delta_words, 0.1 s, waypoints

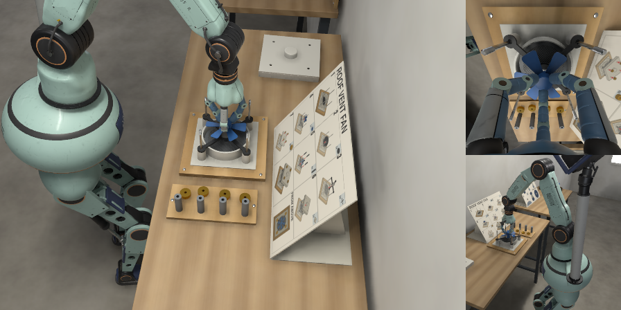R -6 968 929, 1 100 -1, 83 -1 -56, 21, tips 0 -17 145, 16 10 145, -17 10 145. Base. Camera 1071, 1 77 64, 100 -1 0

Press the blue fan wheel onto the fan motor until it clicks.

R right 0 tipaway 0 close 9t500499500i501500500m499500500 B500500500
